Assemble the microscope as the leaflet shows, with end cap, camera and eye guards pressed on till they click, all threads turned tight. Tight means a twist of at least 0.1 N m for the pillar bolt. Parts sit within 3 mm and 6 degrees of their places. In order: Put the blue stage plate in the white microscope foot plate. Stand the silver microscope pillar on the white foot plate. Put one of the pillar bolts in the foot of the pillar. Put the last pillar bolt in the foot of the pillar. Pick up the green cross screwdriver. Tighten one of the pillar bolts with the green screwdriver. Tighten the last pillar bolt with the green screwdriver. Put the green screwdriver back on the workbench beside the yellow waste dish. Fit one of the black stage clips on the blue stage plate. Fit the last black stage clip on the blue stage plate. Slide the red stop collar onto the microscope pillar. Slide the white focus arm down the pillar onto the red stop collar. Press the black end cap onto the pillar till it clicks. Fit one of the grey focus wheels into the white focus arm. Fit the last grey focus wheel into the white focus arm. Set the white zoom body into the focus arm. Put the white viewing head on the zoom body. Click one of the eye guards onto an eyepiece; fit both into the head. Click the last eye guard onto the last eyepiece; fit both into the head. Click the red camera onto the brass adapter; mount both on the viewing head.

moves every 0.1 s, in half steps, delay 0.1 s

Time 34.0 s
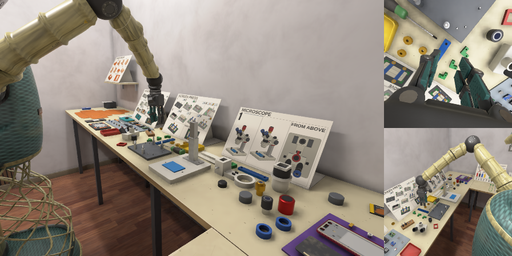C514 R450561540502600504411500546040e430439434

R437552594502490499500e492534593
R440554594503490498500e487534594
R443552587503490498500e485534588
R456544565
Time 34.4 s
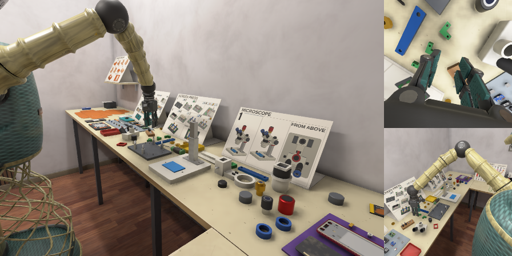C514 R437573560503600506408500539040e428446455

R472538543
R488522521503498500500
R496508508
R500500503
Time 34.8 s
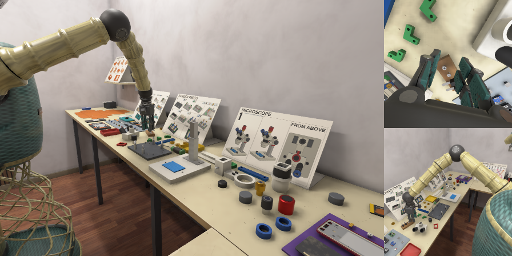C514 R432580568503600506407500537040e426451467

hold
R500500500
hold
hold
